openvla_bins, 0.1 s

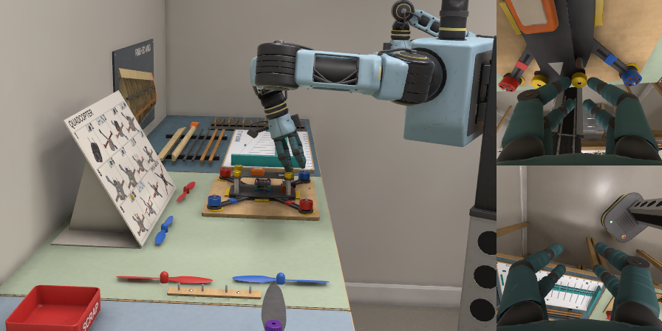R 473 -266 2040, -2 97 26, 21 26 -94, 42, tips 19 -29 131, 19 29 131, -19 29 131, -19 -29 131. L 122 -5 1666, 34 92 19, 15 -25 96, 21, tips 19 18 131, 19 -19 131, -19 -13 131, -19 14 131. Base. Camera 509, 2 -97 -26

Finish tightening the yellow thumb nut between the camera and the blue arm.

128 128 128 128 128 128 96 128 128 128 128 128 128 128 128 128 128 128 128 128 128 128 128 128 128 2 128 117 122 128 143 118 128 143 118 128 112 118 128 128 128
